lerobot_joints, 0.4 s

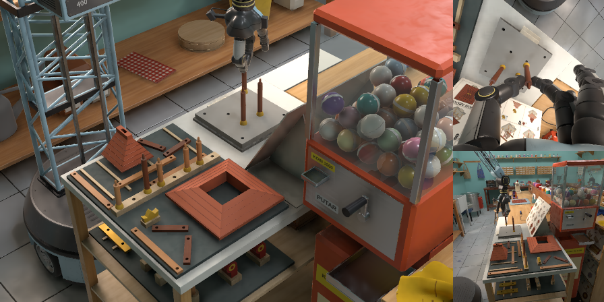R joints 9 36 29 113 -22 37 -85, 633 161 1021, -4 5 -100, -48 88 6, 7, tips 0 -17 175, 30 96 176, 0 13 177, -30 96 176. Torso joints 622. Camera 1872 -1013 2041, -59 52 -62, 68 74 -2
{"j1.pos": 8.7, "j2.pos": 36.5, "j3.pos": 28.8, "j4.pos": 113.2, "j5.pos": -22.5, "j6.pos": 37.3, "j7.pos": -84.7, "grip.pos": 5, "thumb_x.pos": 0.0, "thumb_y.pos": -17.3, "thumb_z.pos": 174.8, "index_x.pos": 30.3, "index_y.pos": 95.6, "index_z.pos": 176.2, "middle_x.pos": 0.0, "middle_y.pos": 12.9, "middle_z.pos": 177.3, "ring_x.pos": -30.3, "ring_y.pos": 95.5, "ring_z.pos": 176.3, "t1.pos": 621.7}

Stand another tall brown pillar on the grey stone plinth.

{"j1.pos": 7.4, "j2.pos": 38.8, "j3.pos": 27.2, "j4.pos": 113.5, "j5.pos": -24.1, "j6.pos": 34.6, "j7.pos": -83.6, "grip.pos": 0, "thumb_x.pos": 0.0, "thumb_y.pos": -1.1, "thumb_z.pos": 167.9, "index_x.pos": 30.3, "index_y.pos": 95.4, "index_z.pos": 176.3, "middle_x.pos": 0.0, "middle_y.pos": -13.5, "middle_z.pos": 164.2, "ring_x.pos": -30.3, "ring_y.pos": 95.4, "ring_z.pos": 176.3, "t1.pos": 621.8}
